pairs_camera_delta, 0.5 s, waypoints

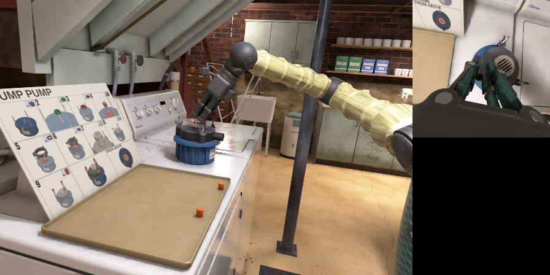R -16 -81 968, -56 72 40, 40 -19 90, 15. Camera 342, 7 -97 -24

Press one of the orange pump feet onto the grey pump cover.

position x=-2 y=+5 z=+1 grip=-8
